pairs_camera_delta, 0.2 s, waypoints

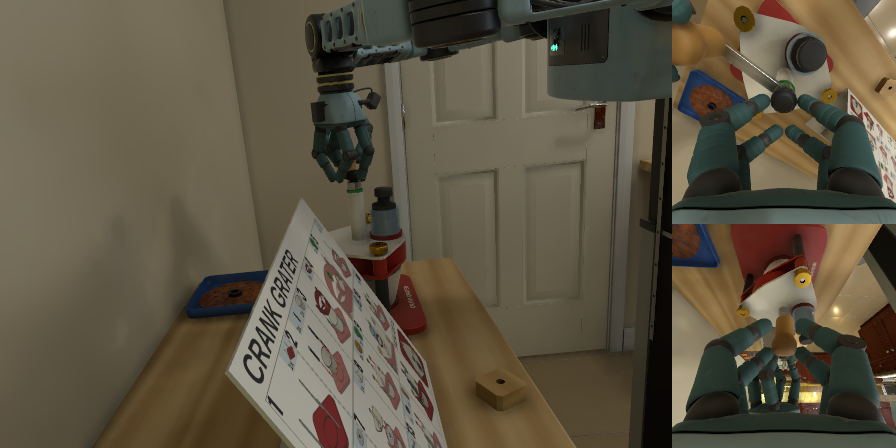R 21 -132 981, 13 95 -28, 99 -12 4, 23, tips 18 -20 131, 19 20 131, -19 20 131, -19 -20 131. L 14 -84 872, 10 96 27, 62 15 -77, 27, tips 18 21 131, 19 -22 131, -19 -9 127, -19 9 127. Base. Camera 414, -10 -96 -27

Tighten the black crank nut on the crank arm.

R: position x=+0 y=+0 z=+0 grip=+1 thumb thumb_x=+0 thumb_y=+0 thumb_z=+0 index index_x=+0 index_y=+0 index_z=+0 middle middle_x=+0 middle_y=-2 middle_z=+0 ring ring_x=+0 ring_y=+1 ring_z=+0 | L: position x=+4 y=+1 z=-3 rotation rx=-1.6 ry=-14.3 rz=-4.1 grip=+6 thumb thumb_x=+0 thumb_y=+3 thumb_z=+0 index index_x=+0 index_y=-2 index_z=+0 middle middle_x=+0 middle_y=-13 middle_z=+3 ring ring_x=+0 ring_y=+12 ring_z=+3 | base forward=+0 left=+0 turn_left=+0.0
